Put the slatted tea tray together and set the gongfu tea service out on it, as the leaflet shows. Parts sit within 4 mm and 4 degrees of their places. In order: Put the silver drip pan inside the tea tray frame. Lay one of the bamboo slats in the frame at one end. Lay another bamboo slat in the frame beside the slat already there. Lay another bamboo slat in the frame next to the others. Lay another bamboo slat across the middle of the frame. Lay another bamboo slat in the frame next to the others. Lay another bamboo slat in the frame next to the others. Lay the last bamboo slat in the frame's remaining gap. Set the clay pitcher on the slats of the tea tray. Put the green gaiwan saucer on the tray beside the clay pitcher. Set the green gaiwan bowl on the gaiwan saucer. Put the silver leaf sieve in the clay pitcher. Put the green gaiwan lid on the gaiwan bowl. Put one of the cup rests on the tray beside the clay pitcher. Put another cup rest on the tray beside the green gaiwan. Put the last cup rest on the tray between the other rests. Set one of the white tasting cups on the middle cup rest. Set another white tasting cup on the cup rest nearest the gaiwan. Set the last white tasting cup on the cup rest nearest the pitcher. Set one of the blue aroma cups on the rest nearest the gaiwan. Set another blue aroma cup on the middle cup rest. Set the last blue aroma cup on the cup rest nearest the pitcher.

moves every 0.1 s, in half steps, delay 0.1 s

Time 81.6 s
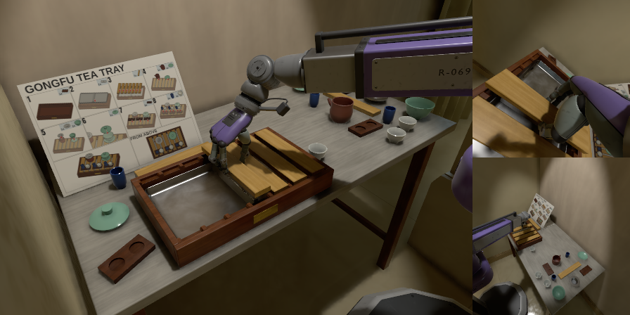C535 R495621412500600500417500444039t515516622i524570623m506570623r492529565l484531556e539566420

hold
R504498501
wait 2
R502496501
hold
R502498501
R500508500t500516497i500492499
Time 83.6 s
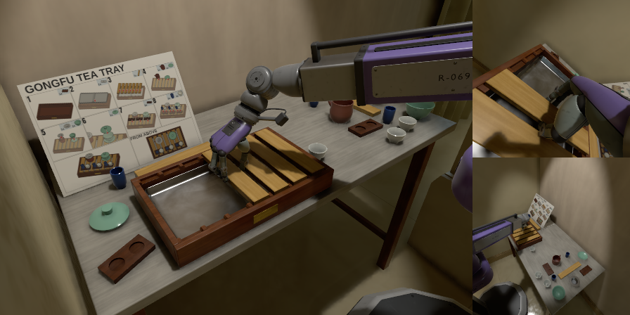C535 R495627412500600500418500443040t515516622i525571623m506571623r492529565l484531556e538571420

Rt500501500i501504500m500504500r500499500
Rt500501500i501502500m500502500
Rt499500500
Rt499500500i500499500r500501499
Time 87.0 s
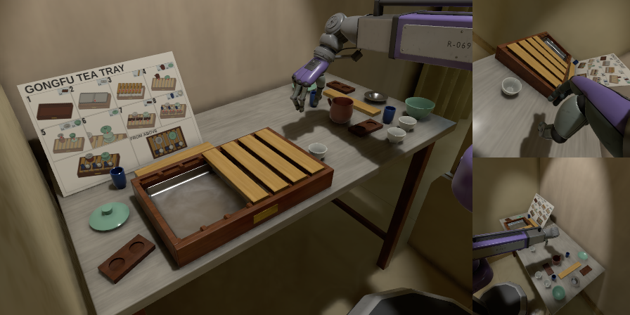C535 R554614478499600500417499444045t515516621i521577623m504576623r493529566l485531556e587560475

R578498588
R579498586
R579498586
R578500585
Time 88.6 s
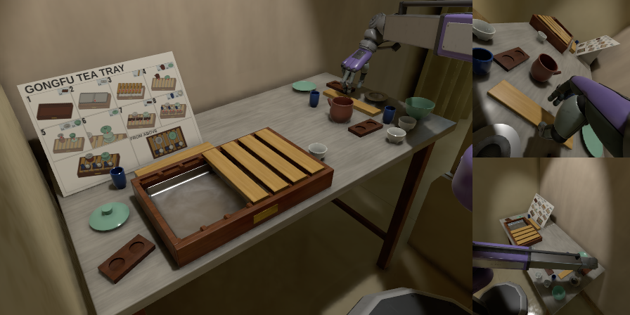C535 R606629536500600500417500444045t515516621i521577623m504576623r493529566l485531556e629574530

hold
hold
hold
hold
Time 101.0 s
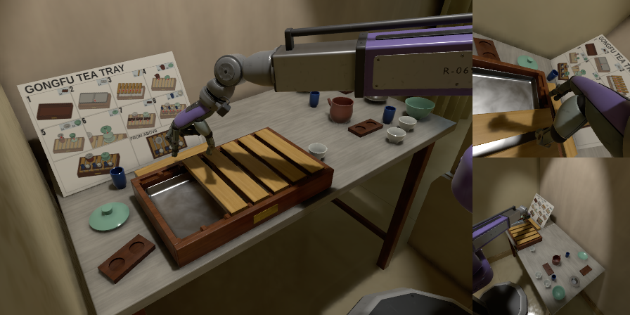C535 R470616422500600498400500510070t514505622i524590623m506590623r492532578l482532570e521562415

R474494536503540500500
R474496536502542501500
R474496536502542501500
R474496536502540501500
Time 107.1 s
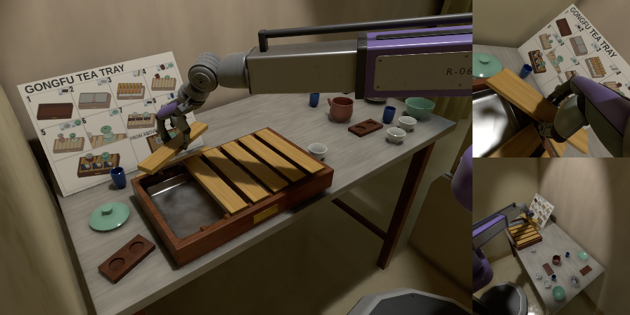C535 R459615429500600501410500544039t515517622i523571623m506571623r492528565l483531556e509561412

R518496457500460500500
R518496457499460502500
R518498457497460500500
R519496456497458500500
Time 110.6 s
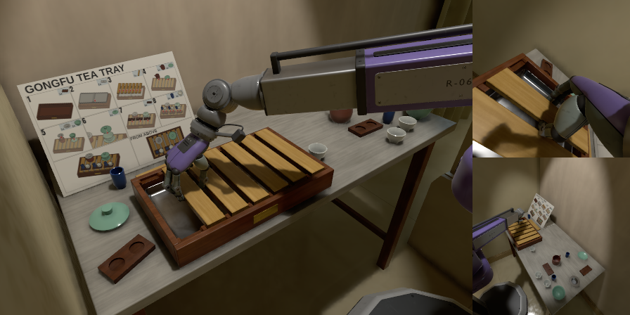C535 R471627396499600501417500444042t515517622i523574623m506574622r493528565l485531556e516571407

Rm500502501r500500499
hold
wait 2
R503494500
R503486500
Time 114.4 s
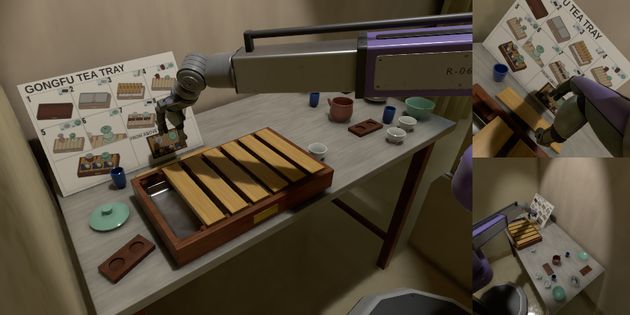C535 R455616440499600500432500573069t515506622i524589623m507589623r491531579l482532570e502562414

R494548519501516498500
R499546510502508501500
R503530503
R503514500
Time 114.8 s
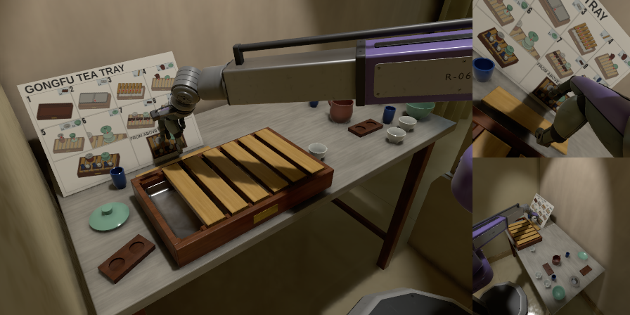C535 R454624443500600500440500580069t515506622i524589623m507589623r491531579l482532570e497569416

hold
hold
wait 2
R503508500
R503520500498500499500
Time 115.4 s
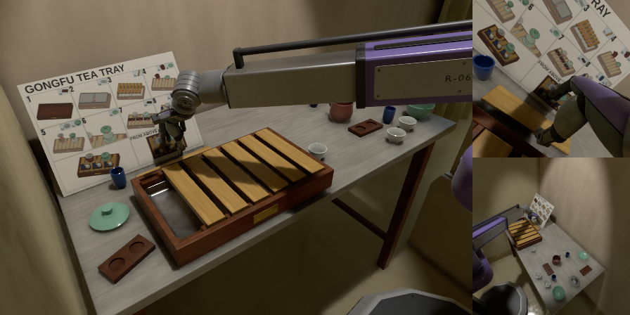C535 R454626443500600500440500580069t515506622i524589623m507589623r491531579l482532570e497571416

R503534500
R503542500
R503544500
R503540500
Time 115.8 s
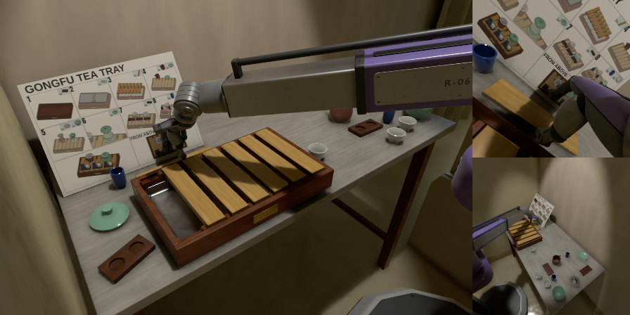C535 R454634443501600500440501580068t515506622i524589623m507589623r491531579l482532570e497576416

R503530500
R503518500t500499500
R503508500
Rt500498500
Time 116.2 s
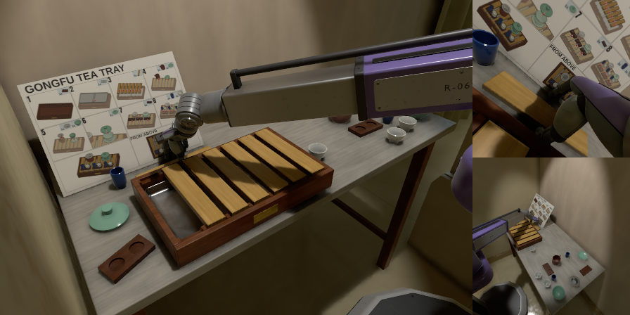C535 R454640443500600500440501580067t515507622i523589623m507589623r491531579l482532570e497582416

hold
Rt500498499
Rt500501499i500498500m500499499
Rt500505500i500494500m500495500
Rt500507500i500491500m500492500
Rt500509500i500490500m500490500
Rt499500500i500489500m500489500
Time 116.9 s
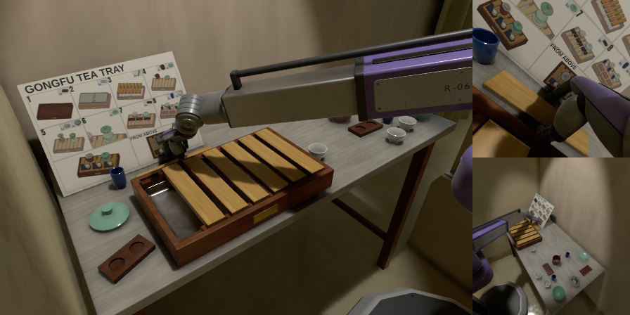C535 R454640443501600500440501580058t515510622i523583623m507584623r491531579l482532570e497583416

Rt500494500i500490500m500489500
Ri500495500m500495500
Rt500495500i500497500m500495500
Rt500505500i500499500m500499500l500501500
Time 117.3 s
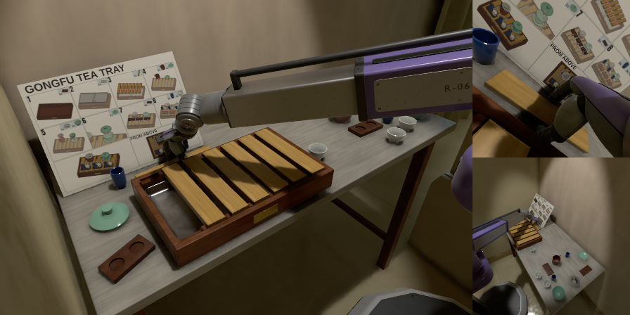C535 R454640443500600500440500580048t515509622i523572623m507572623r491531579l482532570e497583416

Rt500512499i500496499m500497499r500499496l501500498
Rt501517498i499494499m499495498l502499496
Rt501513498r500499496l502499496
Rt501514498i499490499m500491498r500499496l502499496
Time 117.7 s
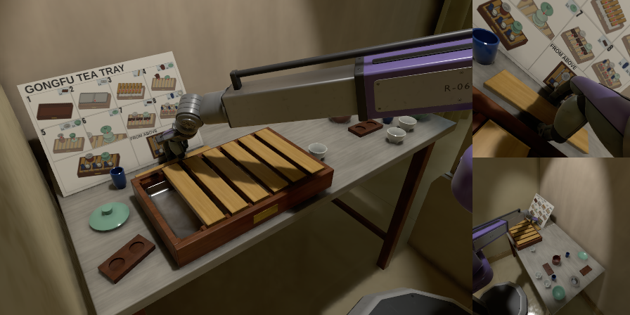C535 R454640443500600500440500580040t515515622i523570623m506570622r491531576l482532568e497583416

Rr500499496l501499496
Rt501514497i499489498m500490497r500499496l501499496
Ri499490498m499491497r500499496l501499496
Rr500499496
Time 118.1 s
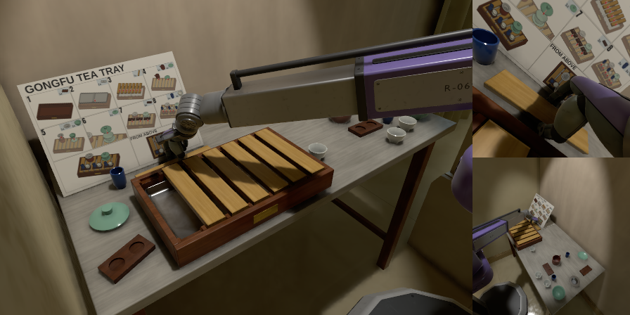C535 R454640443500600500440500580039t515515622i523569623m507569623r491529572l484530563e497583416

R503496500r500499496l500500498
R503480500r500499496
R503460500
R501434498t500515497m500492498r500500496l500501499
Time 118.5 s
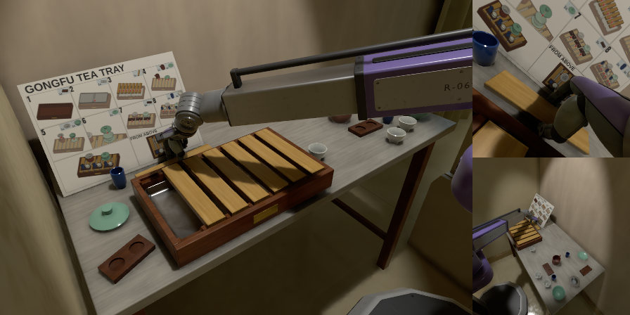C535 R454638443500600500440500580039t515515622i523569623m506569623r492528568l483530559e497582416

R501412496502496501500
R504406483500486500500
R505412470499476502500
R505438460499468502500r500500497l501500500
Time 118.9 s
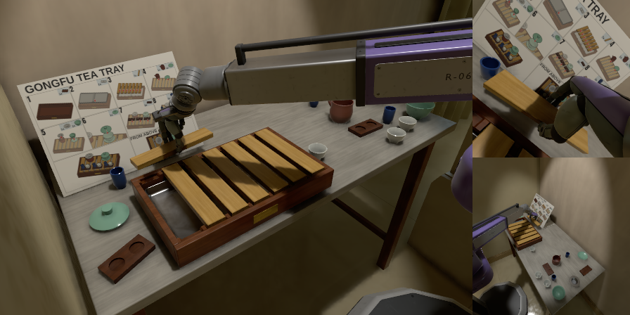C535 R454621441500600500435500576039t515515622i523569623m506569623r492528566l483531557e498569415

R506468453500464503500
R507488448502460501500
R507494448500458500500
R507494448499458502500
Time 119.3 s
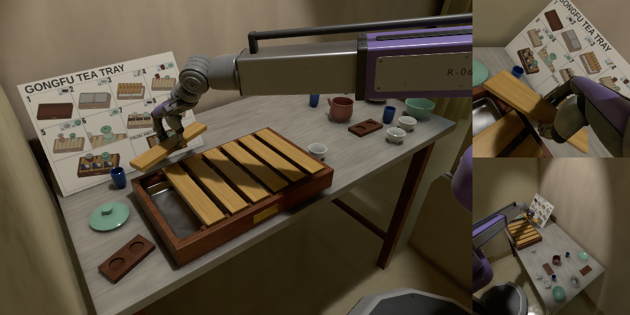C535 R455615431499600501417499556039t515515622i523569623m506569623r492528565l483531556e504562411

R507494448499460502500
R507496448499460502500
R506496447499460502500
R506496447499458502500
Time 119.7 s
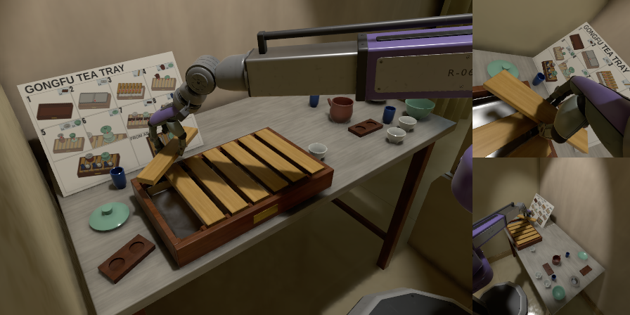C535 R456614420499600500405499530039t515515622i523569623m506569623r492528565l483531556e508561409

R507496448499458502500
R507496448499460502500
R507496448497460500500
R507496448497460500500
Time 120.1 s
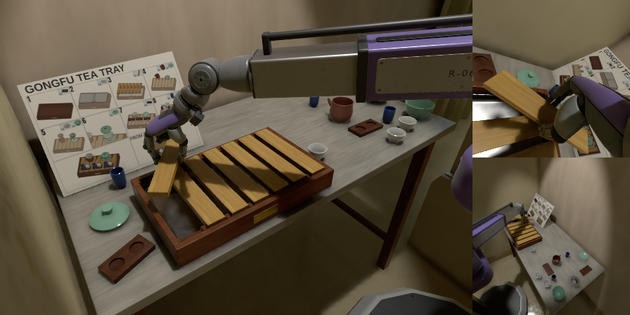C535 R457614409498600500400498501039t515515622i523569623m506569623r492528565l483531556e510561406

R506496450499460502500
R507496448499458502500
R507496448499458502500
R507496448499460502500
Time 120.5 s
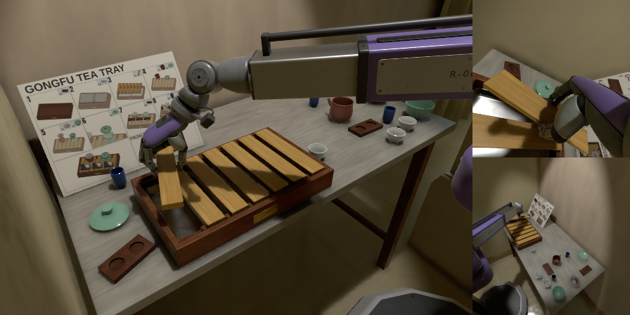C535 R458614399497600499404497472039t515515622i523569623m506569623r492528565l483531556e509561404

R506498450497460500500
R505510457498466499500
R505524467498474499500
R504530480500484500500
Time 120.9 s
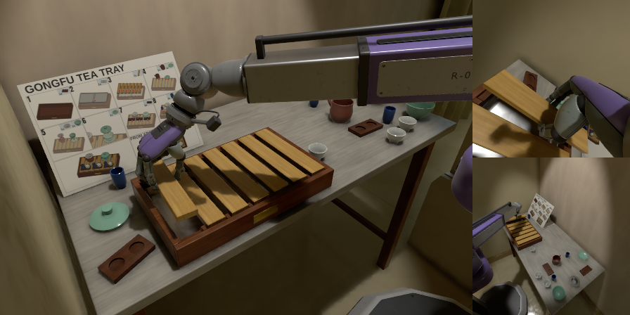C535 R458615389497600498414497448039t515515622i523569623m506569623r492528565l483531556e507561402

R504526493
R503514500
R502504501
hold
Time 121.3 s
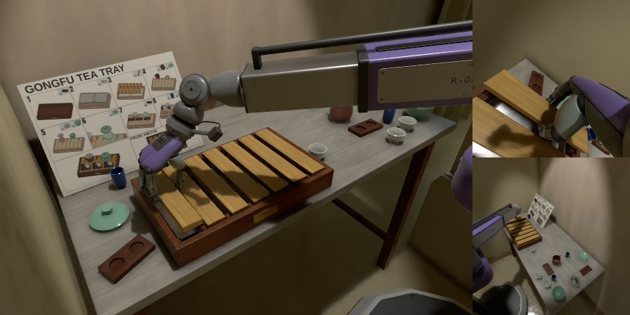C535 R459620387497600498417497444039t515515622i523569623m506569623r492528565l483531556e506566401

hold
hold
R502510501499502502500
R500520503
R499524502500502500500
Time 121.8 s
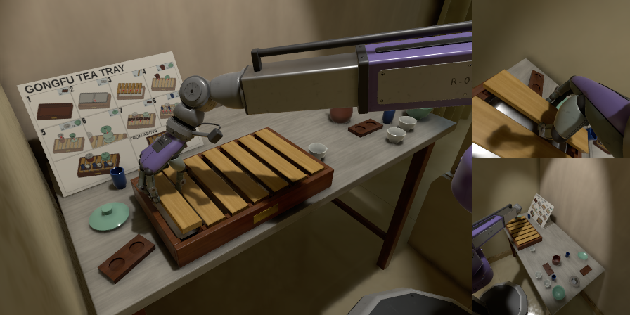C535 R458622387497600498417496445039t515515622i523569623m506569623r492528565l483531556e506567401

R500520500500502500500
R503516500
R503510500
R503504500
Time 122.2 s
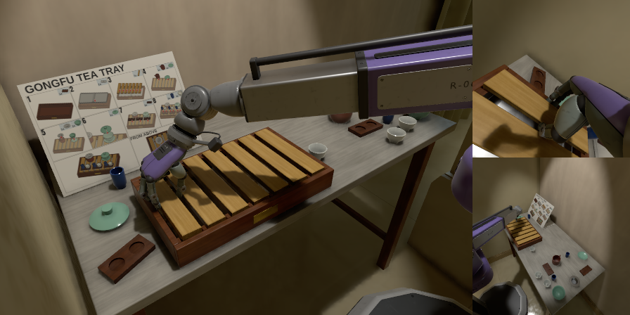C535 R458626388497600498416496446039t515515622i523569623m506569623r492528565l483531556e505572401

hold
Rt502515497m500491497r500501498
R502502501
Rt500501500i500503500m500504500r500499500l502500500
Rt499500500m500503499r500499500
Ri499503500
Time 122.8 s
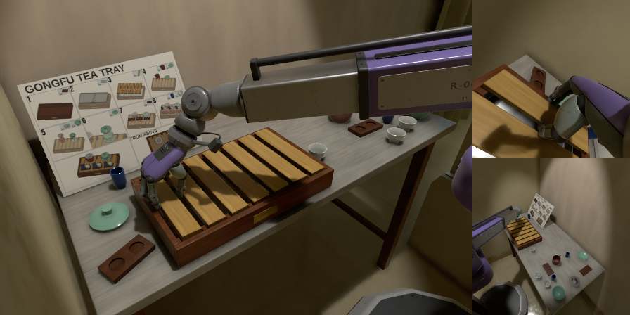C535 R458626388496600497416496446040t515515622i523570623m507570623r492528565l484531556e505572402

Ri499503500m500504500
Ri500504500m500506501
Ri500504500m500507501
Ri501506500
R500502500i502505500
Ri502502500m501506501
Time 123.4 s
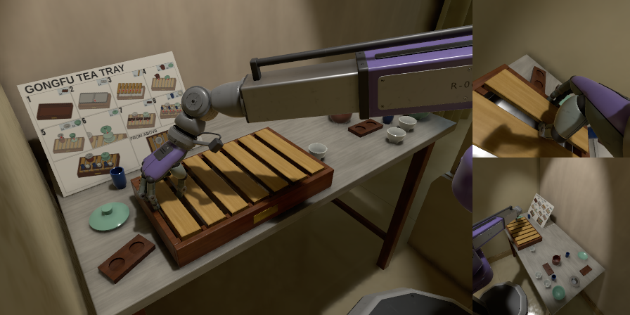C535 R458626388497600498416496446044t515515622i523575623m506574622r492528565l485531556e505572402

Ri500498500m501505501
Rm501503501
Ri499497500m501501501
Rm501499501
Rm500498501
R503496500m500498501
R503490500m499498501
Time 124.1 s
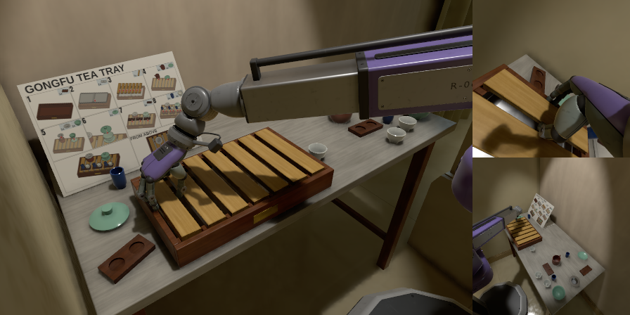C535 R458626388496600498416496446045t515514622i524574623m507574622r492528565l485531556e505572401

R503482500m499500501
R502474501m500502500
hold
R503492500i499501500m499502500
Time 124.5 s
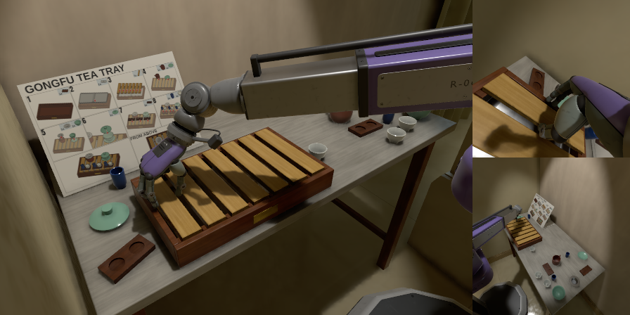C535 R458623388497600498416496446044t514515622i524574623m506574623r492528565l485531556e505569401

Ri498501500m498502500
Ri498501500
R502494501t501502500i501504500m501503500r499502510l499501510
R503482503t501498500i502507500m501506500r499503508
R509468508t501495500i502510500m501509500r499502508l499501508
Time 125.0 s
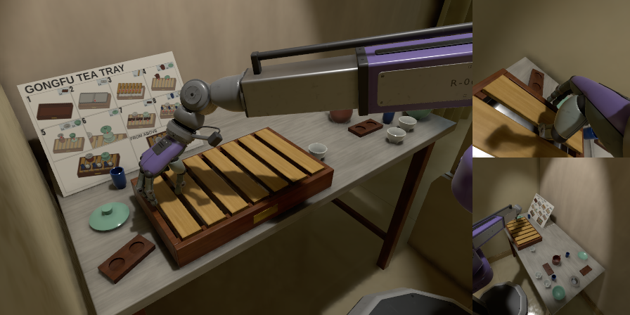C535 R458622387497600498416496446046t514515622i522575623m505577623r492528568l485530558e505569401

R533468529500504500500t500491500i501511500m500510500
R561476552500506500500t500489500i500511500m500511500r500501503l499500502
R579486570500508500500t500489500i500510499m500511500l499500502
R584494574500508500500t500489500i500510498m500511500r500501502l499501505
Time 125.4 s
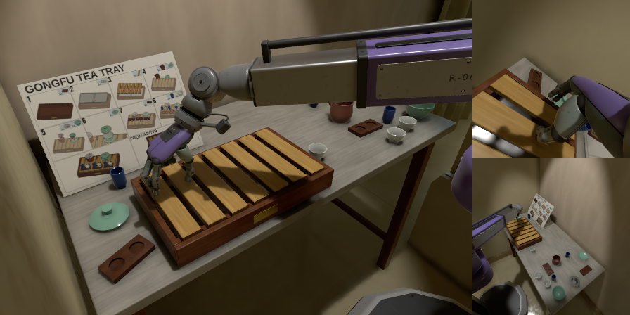C535 R464617393497600498415496448067t515507622i524589623m506588623r491530576l483531566e512564406

R587498577501510498500t500491500i500508498m500509500
R588498578501510498500
R588498578500510497500
R588498578500510497500
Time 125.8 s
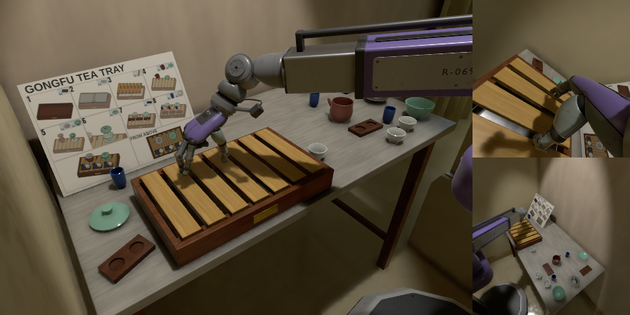C535 R479616407496600498412496453088t515496622i524598621m506600623r491531578l482532570e530563417

R588498578501510498500i500501500
R588496578501510498500
R588496578501508498500
R588498578500508497500
